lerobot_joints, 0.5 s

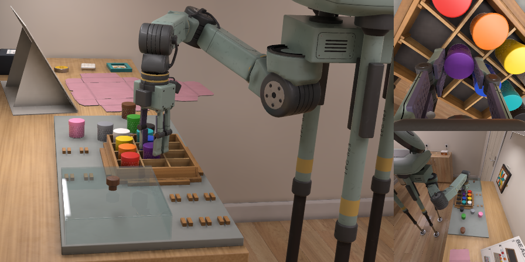R joints 65 105 -74 131 -68 92 -151, 564 22 77, 0 0 -100, 63 -77 0, 40. Torso joints 576. Base. Camera 816 1448 576, -23 -92 -30, -97 22 6
{"j1.pos": 65.5, "j2.pos": 105.5, "j3.pos": -73.9, "j4.pos": 131.2, "j5.pos": -67.9, "j6.pos": 91.6, "j7.pos": -151.0, "grip.pos": 33, "t1.pos": 576.3, "forward.pos": 0.0, "left.pos": 0.0, "turn_left.pos": 0.0}

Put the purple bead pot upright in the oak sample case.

{"j1.pos": 65.5, "j2.pos": 105.4, "j3.pos": -74.1, "j4.pos": 131.4, "j5.pos": -68.2, "j6.pos": 91.4, "j7.pos": -151.0, "grip.pos": 47, "t1.pos": 576.3, "forward.pos": 0.0, "left.pos": 0.0, "turn_left.pos": 0.0}
